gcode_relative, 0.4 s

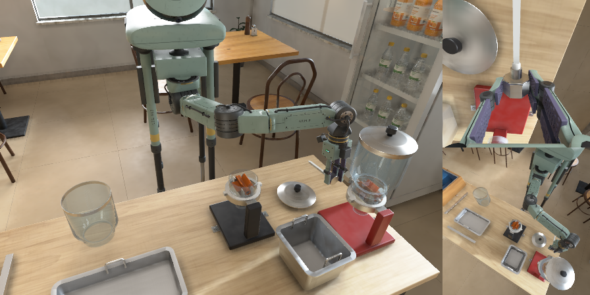R 681 463 848, 13 4 -99, -27 96 0, 39. Camera 1397 -135 1554, -80 20 -57, 24 97 1

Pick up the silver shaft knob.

G91 G1 X-33.2 Y-23.0 Z18.5 A0.0 B-0.2 C16.8 S0.0
